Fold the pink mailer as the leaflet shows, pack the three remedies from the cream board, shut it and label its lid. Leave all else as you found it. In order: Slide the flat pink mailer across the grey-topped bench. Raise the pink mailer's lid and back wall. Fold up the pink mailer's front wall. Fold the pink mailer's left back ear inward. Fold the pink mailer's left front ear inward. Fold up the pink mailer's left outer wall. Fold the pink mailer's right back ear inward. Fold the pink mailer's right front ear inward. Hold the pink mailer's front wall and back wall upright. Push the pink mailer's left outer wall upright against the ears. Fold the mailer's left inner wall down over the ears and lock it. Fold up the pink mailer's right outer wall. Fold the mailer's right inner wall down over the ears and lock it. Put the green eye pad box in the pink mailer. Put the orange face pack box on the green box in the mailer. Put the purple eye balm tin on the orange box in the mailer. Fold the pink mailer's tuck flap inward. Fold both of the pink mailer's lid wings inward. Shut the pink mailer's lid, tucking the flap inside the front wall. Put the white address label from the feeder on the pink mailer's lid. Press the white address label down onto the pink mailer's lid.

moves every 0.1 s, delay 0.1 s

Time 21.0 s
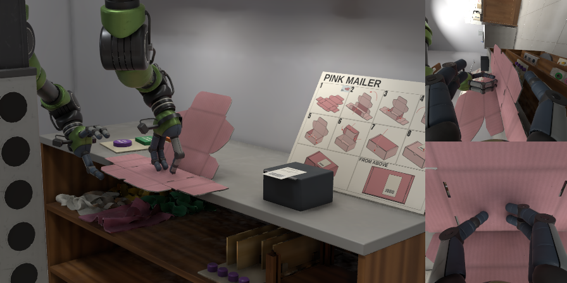C512 R468611694500600500436500577030t500478644i512524645m488525645e451526626 L424605703560517422489598514101t500560646i512442647m488442647e372526679

L523476479
L519464492
L520459502t500499500
L525462511
L533470519t500494501
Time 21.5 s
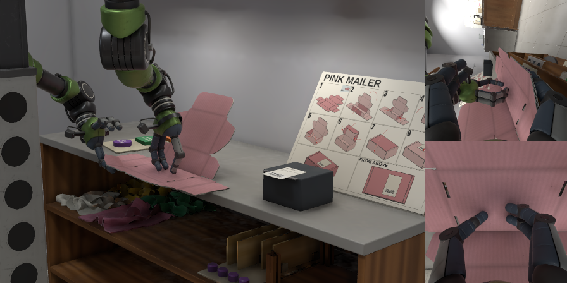C512 R469611694500600500436500577031t500476644i512523645m488525645e451526626 L433596696557518420489598515105t500564644i512442647m488442647e365525675

L536481522t500492502
L534492522t500491502
Ri500503501 L526498517
Lt500493501
L504499503t500494501
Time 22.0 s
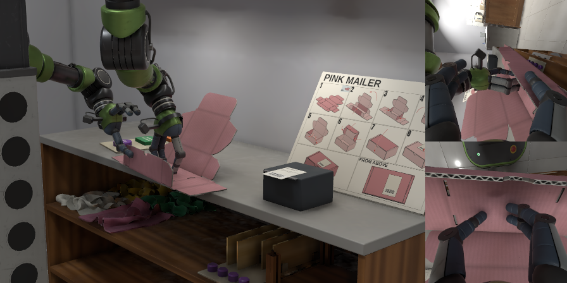C512 R469611694501600500436500577033t500475644i512525645m488525645e451526626 L444589703556518419489598514101t500560645i512442647m488442647e368526682

L491497496
L479497495
L467500496t500498500
L460506502501500499500t500500501
L458513508502500500500t500502500
